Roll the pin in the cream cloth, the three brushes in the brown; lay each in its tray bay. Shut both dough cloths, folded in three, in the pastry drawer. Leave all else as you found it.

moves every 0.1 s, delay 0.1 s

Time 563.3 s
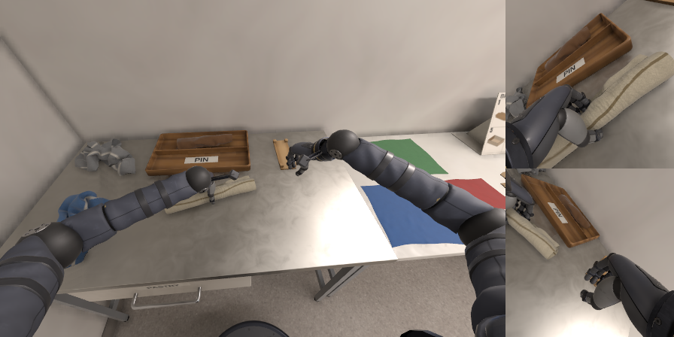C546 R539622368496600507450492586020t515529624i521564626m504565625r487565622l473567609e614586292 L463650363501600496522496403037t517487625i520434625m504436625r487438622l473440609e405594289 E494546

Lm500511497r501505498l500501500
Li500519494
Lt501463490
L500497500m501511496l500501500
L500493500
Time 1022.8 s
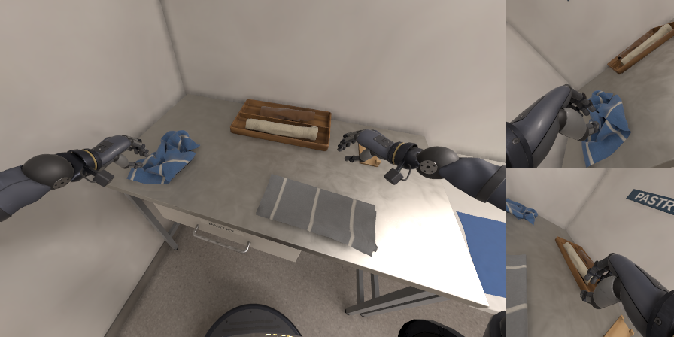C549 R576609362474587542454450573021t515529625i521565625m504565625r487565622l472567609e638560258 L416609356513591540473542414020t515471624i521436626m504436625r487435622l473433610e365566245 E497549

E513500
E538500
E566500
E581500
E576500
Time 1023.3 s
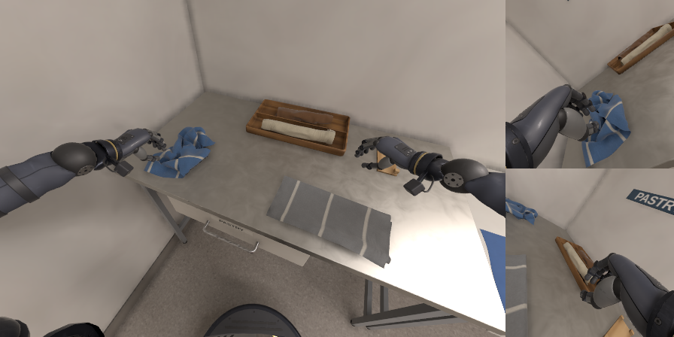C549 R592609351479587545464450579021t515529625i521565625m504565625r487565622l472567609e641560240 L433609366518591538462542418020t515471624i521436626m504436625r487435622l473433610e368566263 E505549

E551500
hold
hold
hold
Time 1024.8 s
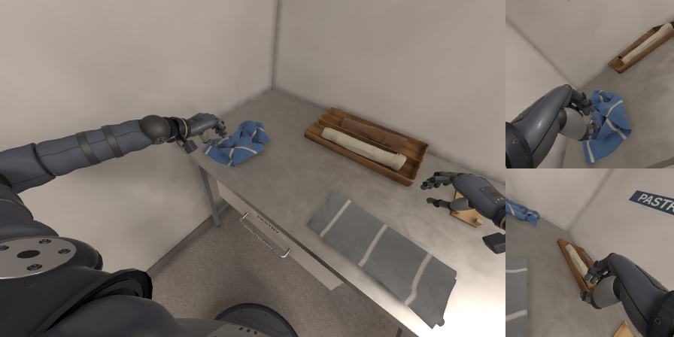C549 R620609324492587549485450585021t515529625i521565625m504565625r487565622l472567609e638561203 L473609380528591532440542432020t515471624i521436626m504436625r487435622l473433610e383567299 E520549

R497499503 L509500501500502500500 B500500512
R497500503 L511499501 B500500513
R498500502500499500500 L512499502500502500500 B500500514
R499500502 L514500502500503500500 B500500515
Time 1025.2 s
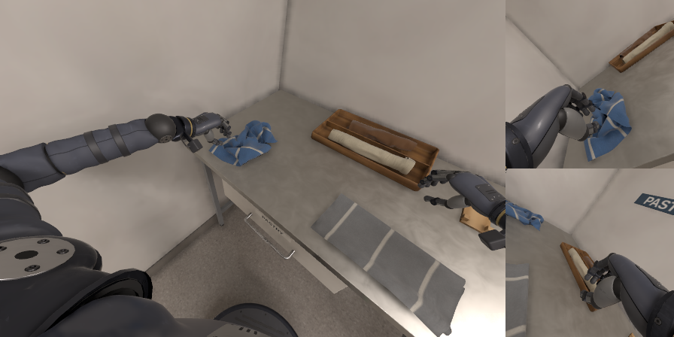C549 R619609325491587549485450585021t515529625i521565625m504565625r487565622l472567609e638561204 L478609381529591531439542433020t515471624i521436626m504436625r487435622l473433610e385569302 E520549

R498500502 L516500502500503500500 B500500516
R498500502 L517500501500503500500 B500500517
R498500502500499500500 L517500501500503500500 B500500518
R498500502 L518500501500503500500 B500500520
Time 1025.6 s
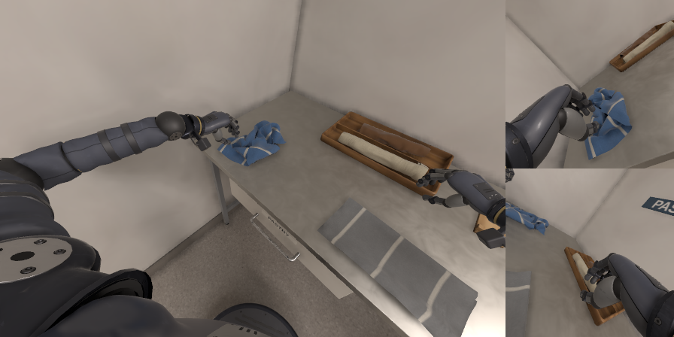C549 R619609326491587549484450585021t515529625i521565625m504565625r487565622l472567609e638562204 L485609381530591529435542436020t515471624i521436626m504436625r487435622l473433610e389573306 E520549

R497500502 L520500502500503500500 B500500521
R498500502 L521500501500504500500 B500500521
L523500501500504500500 B500500521
R499500501500499500500 L524500501500504499500 B500500522
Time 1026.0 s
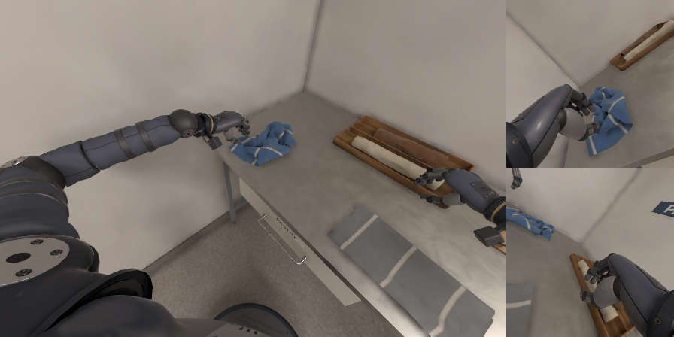C549 R618609327491587549483450585021t515529625i521565625m504565625r487565622l472567609e638562205 L494609382532591528432542440020t515471624i521436626m504436625r487435622l473433610e395576310 E520549

R499500501 L524500500500504500500 B500500523
R499500501 L524499499501504500500 B500500524
R499500501 L525499499501505500500 B500500524
R499499501 L525500499500505500500 B500500524
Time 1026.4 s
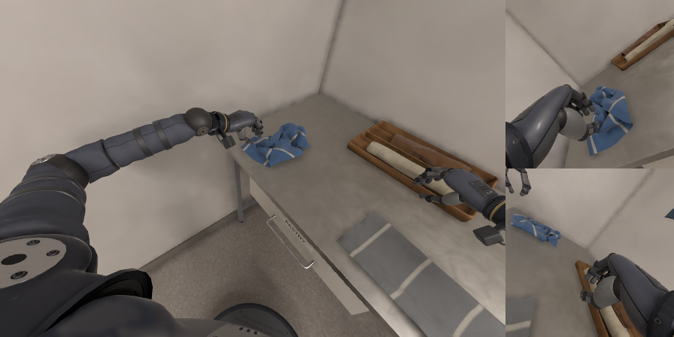C549 R617609328490587549483450585021t515529625i521565625m504565625r487565622l472567609e638562206 L505609382534591526428542445020t515471624i521436626m504436625r487435622l473433610e402580316 E520549

L526500498500505500500 B500500524
L527500497500505500500 B500500524
R499500500 L527499497500504500500 B500500524
L527500497500504500500 B500500524
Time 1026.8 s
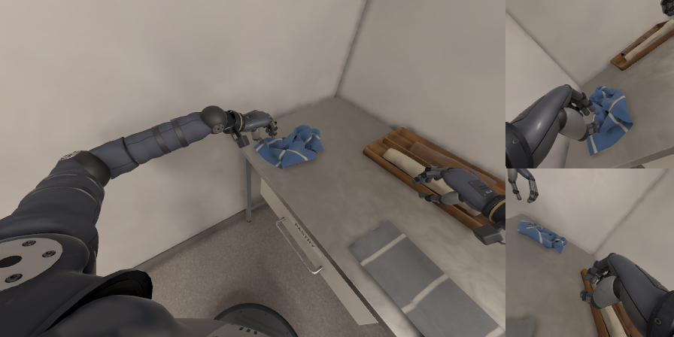C549 R617609328490587549483450585021t515529625i521565625m504565625r487565622l472567609e638563206 L517609381535591523424542450020t515471624i521436626m504436625r487435622l473433610e411582321 E520549

L526500497500505499500 B500500524
L526500496500505499500e517499509 B500500524
L526500495500505500500e519499509 B500500523
R501500499 L525499495500504500500 B500500522
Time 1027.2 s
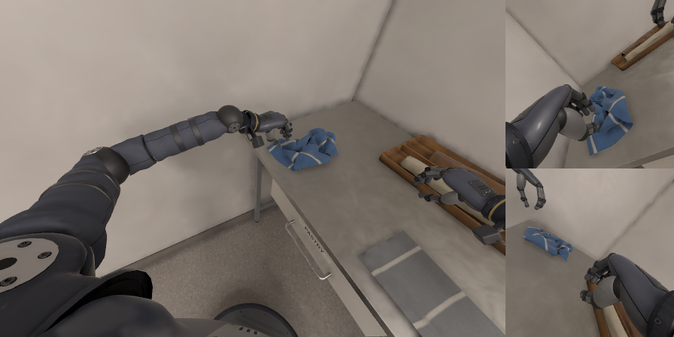C549 R617609328490587549483450585021t515529625i521565625m504565625r487565622l472567609e638563206 L529609379537591520421543456020t515471624i521436626m504436625r487435622l473433610e419583325 E520549

R502500498 L525500494500504500500 B500500522
L524500494500505500500 B500500521
R501500499 L524499494500505500500 B500500520
R501500499 L523500494500504500500 B500500519
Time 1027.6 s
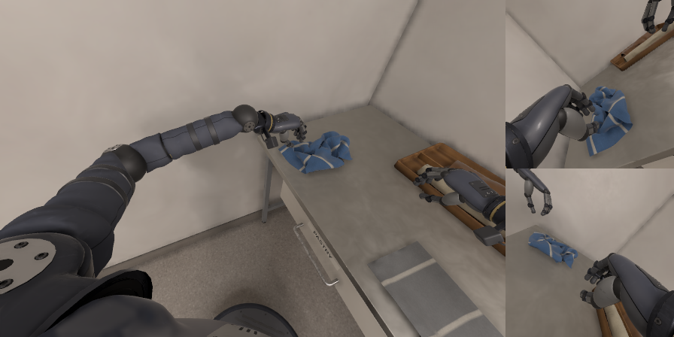C549 R617609327490587549483450585021t515529625i521565625m504565625r487565622l472567609e638562206 L540609377538591518418542462020t515471624i521436626m504436625r487435622l473433610e428584328 E520549

R501500498500501500500 L521500493500504500500 B500500519
R501500498 L520499493500504500500 B500500518
R501500498 L519499494501503500500 B500500516
R502500498 L519500494500503499500 B500500515
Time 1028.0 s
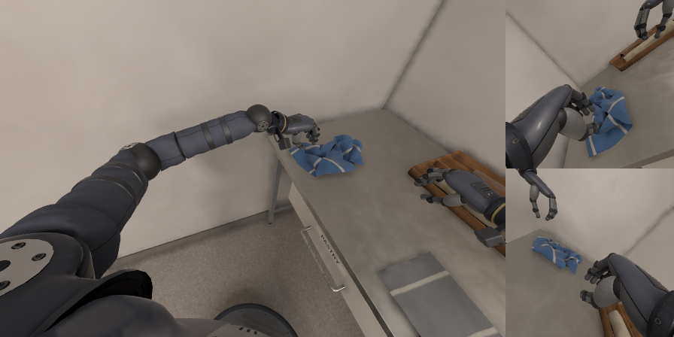C549 R618609327491587549483450585021t515529625i521565625m504565625r487565622l472567609e638562205 L549609374539591515416542467020t515471624i521436626m504436625r487435622l473433610e436585330 E520549

R502500497500501500500 L518500494500503500500 B500500514
R502500497 L516500494500503500500 B500500513
R501500497 L514500494500503500500 B500500511
R502499498 L513500495500503500500 B500500510
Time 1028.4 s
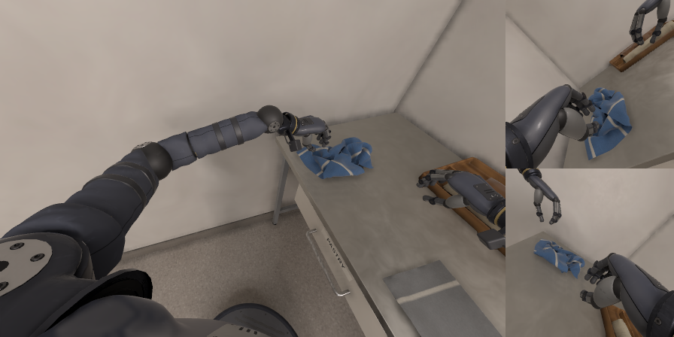C549 R619609326491587549484450585021t515529625i521565625m504565625r487565622l472567609e638562205 L557609371540591513414542471020t515471624i521436626m504436625r487435622l473433610e442585330 E520549

R502499497500501500500 L512499495 B500500508
R503500497 L510500496500502500500 B500500507
R502500497 L509500496 B500500505
R502500497 L507499496500501500500 B500500504
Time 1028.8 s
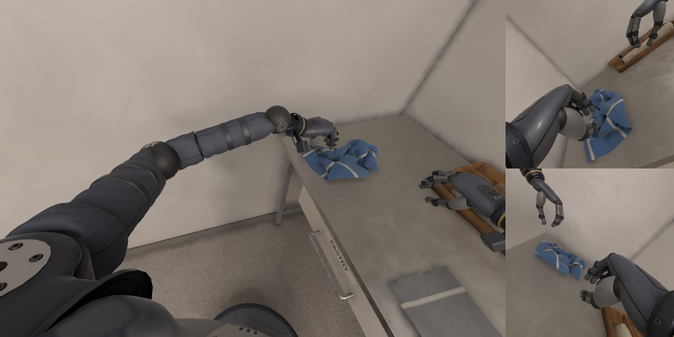C549 R620609324492587549485450585021t515529625i521565625m504565625r487565622l472567609e638561204 L562609369540591512413542474020t515471624i521436626m504436625r487435622l473433610e447585331 E520549

R502500497500501500500 L505500497500501500500
R502500497 L503500498
R502500497 L502500497 B501500500
L501500496 B503500500
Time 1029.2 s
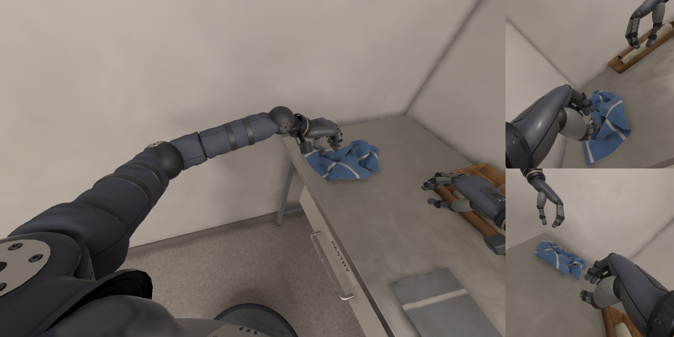C549 R621609323492587549486450586021t515529625i521565625m504565625r487565622l472567609e638560203 L564609368540591511413542475020t515471624i521436626m504436625r487435622l473433610e449585331 E520549

R501500499 L500500495500501500500 B505500500
R501500500 L498500494 B507500500
L497500492e493499500 B509500500
L496500491 B511500500
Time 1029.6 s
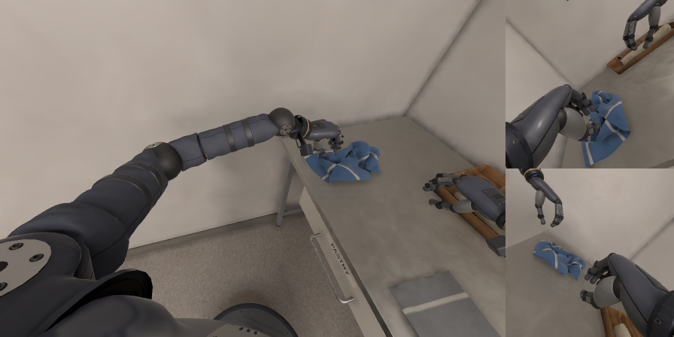C549 R621609323492587549486450586021t515529625i521565625m504565625r487565622l472567609e638560202 L564609365541591511413542475020t515471624i521436626m504436625r487435622l473433610e448585330 E520549

L496500489 B512500500
L495501488 B513500500
L495500487 B514500500
L495500486 B515500500
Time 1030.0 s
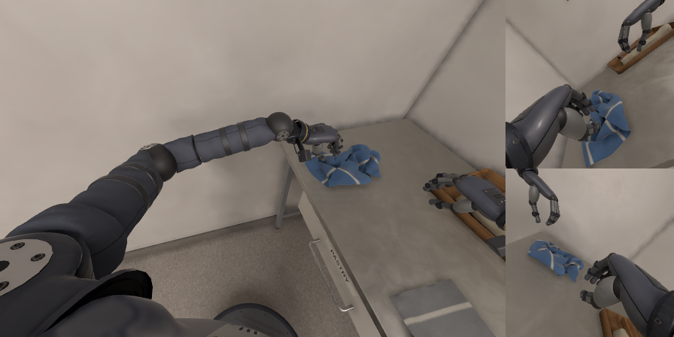C549 R621609323492587549486450586021t515529625i521565625m504565625r487565622l472567609e637560201 L562609360541591511413542475020t515471624i521436626m504436625r487435622l473433610e444586329 E520549

L495500486 B515500500
L495500486 B515500500
L494500485 B516500500
L494500485 B516500500
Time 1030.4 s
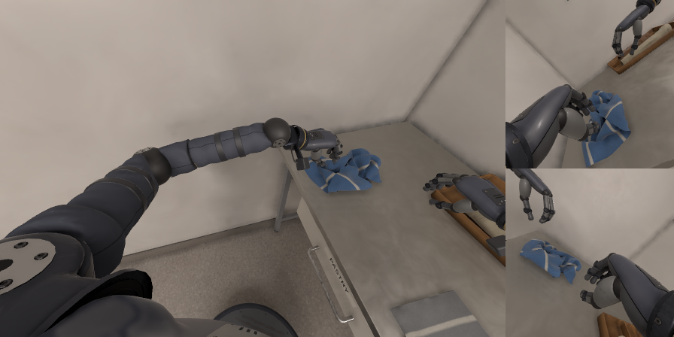C549 R621609323492587549486450586021t515529625i521565625m504565625r487565622l472567609e637560201 L560609354541591511413542475020t515471624i521436626m504436625r487435622l473433610e441588328 E520549

L495500486 B515500500
L495500486 B514500500
L495500487 B514500500
L496499488 B513500500
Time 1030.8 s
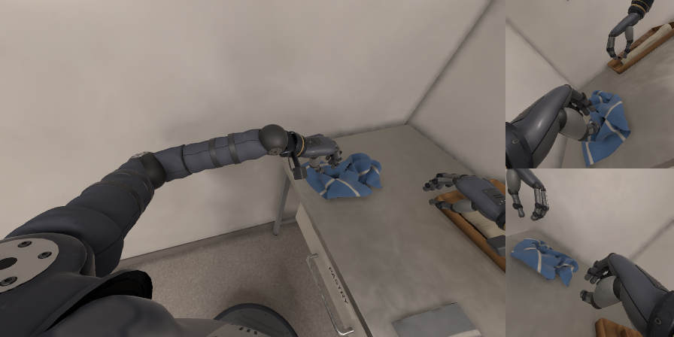C549 R621609323492587549486450586021t515529625i521565625m504565625r487565622l472567609e637560201 L557609347541591511413542475020t515471624i521436626m504436625r487435622l473433610e438590326 E520549

L496499490 B511500500
L496500491 B509500500
L497500492 B508500500
L498500493 B506500500
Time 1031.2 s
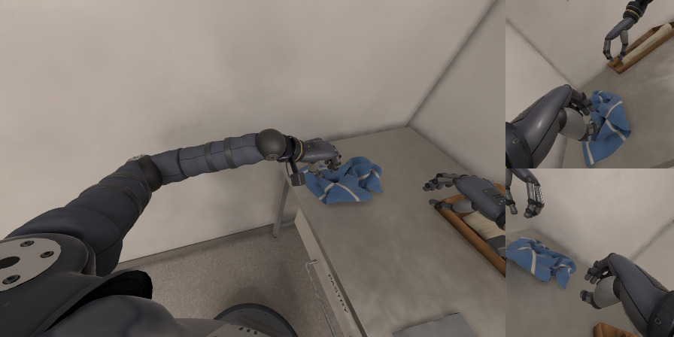C549 R621609323492587549486450586021t515529625i521565625m504565625r487565622l472567609e638560202 L556609343541591511413542475020t515471624i521436626m504436625r487435622l473433610e436592326 E520549

L499500496 B504500500
hold
hold
hold
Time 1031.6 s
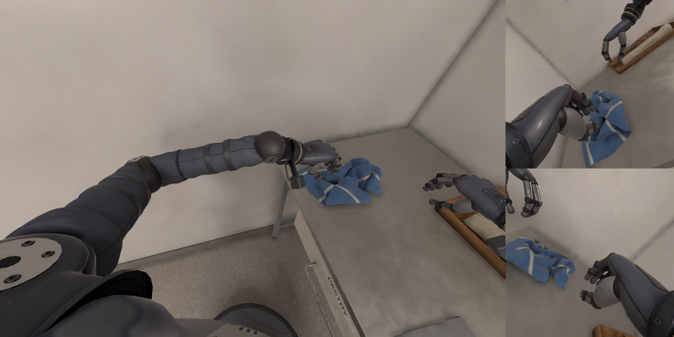C549 R621609323492587549486450586021t515529625i521565625m504565625r487565622l472567609e638560202 L555609342541591511413542475020t515471624i521436626m504436625r487435622l473433610e436592325 E520549

Rt500499500i500502501m500499500
Rt499490501i499512502m500492494r500495497l500499500
Rt499476502i497526502m501481477r501482484l503488494
Rt500467500i495533499m502480461r503475465l506476479
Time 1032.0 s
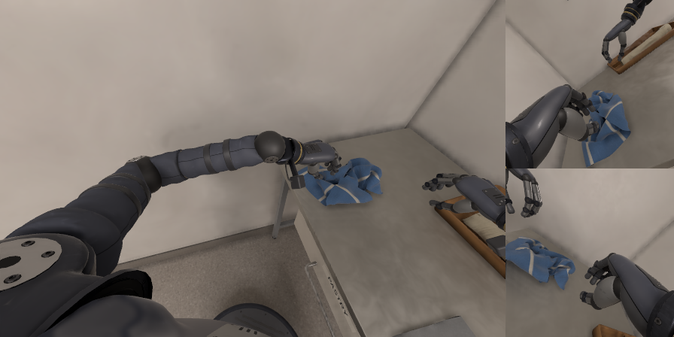C549 R621609323492587549486450586027t515524626i520572627m504559621r487561620l473566609e638560202 L555609342541591511413542475020t515471624i521436626m504436625r487435622l473433610e436592326 E520549

Rt501469497i495526497m502489459r503481456l506474461
Ri497515496m501497476r501494463l503486462
Rm500499491r500501481l501497474
Rm500500496l500501489
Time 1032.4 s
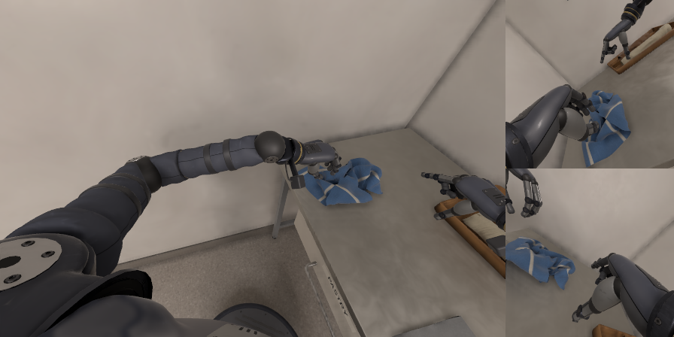C549 R621609323492587549486450586069t515490624i515604624m506543578r490539571l479538568e638560202 L555609342541591511413542475020t515471624i521436626m504436625r487435622l473433610e436592326 E520549

Rr500500498
Rr500500498l500500498
hold
hold
E491500
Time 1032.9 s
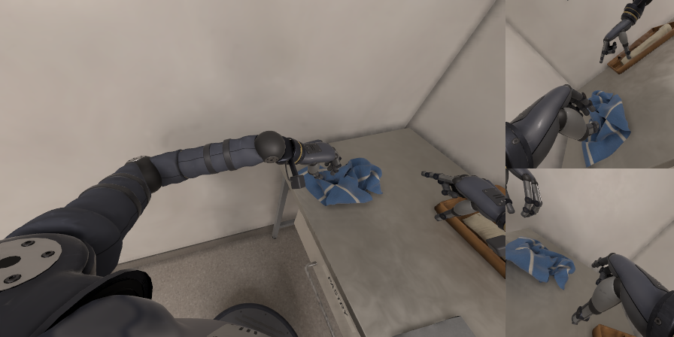C549 R621609323492587549486450586071t515488623i515605624m506543575r490540566l479539560e638560202 L555609342541591511413542475020t515471624i521436626m504436625r487435622l473433610e436592326 E520549

E467500
E436500
E411500
E404500
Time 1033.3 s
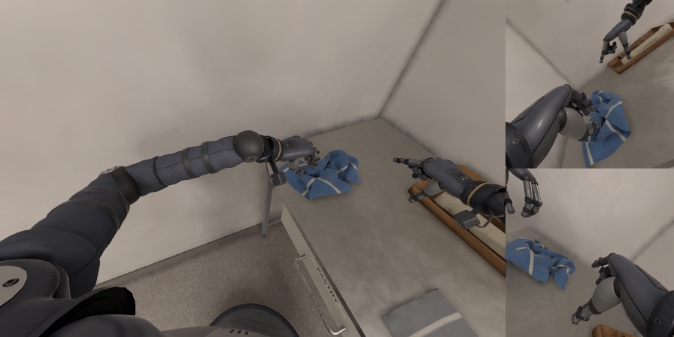C549 R605609341484587547472450582071t515488623i515605624m506543575r490540566l479539560e641560225 L536609349538591518418542461020t515471624i521436626m504436625r487435622l473433610e421592313 E511549

E420500
hold
hold
hold
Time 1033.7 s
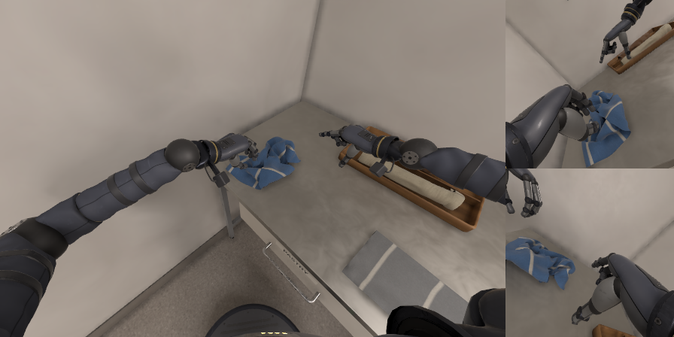C549 R565609368470587540447450569071t515488623i515605624m506543575r490540566l479539560e636560269 L497609354531591529434542438020t515471624i521436626m504436625r487435622l473433610e400592284 E492549

hold
hold
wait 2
R495500502498502500500t500505501i500490501 L496501503499501501500t500504500i500496500m500496500r500496500l500496500
R490499506497506500500t500511501i500483501 L492503507498501502500
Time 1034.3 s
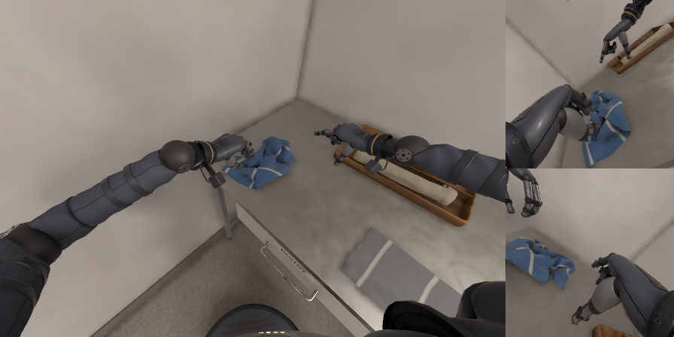C549 R563609369469587539446450568071t515488623i515605624m506543575r490540566l479539560e635560271 L496609354530591529435542437020t515471624i521436626m504436625r487435622l473433610e399592282 E492549

R485498510496510500500t500514501i500485501 L488505512498502503500
R482497513494514500500t500513500i500487500 L485506514497503503500
R481497515494515500500t500512500i500486500 L484506515497503503500
R481497514494515500500t500512500i500488500 L485507514497503504500
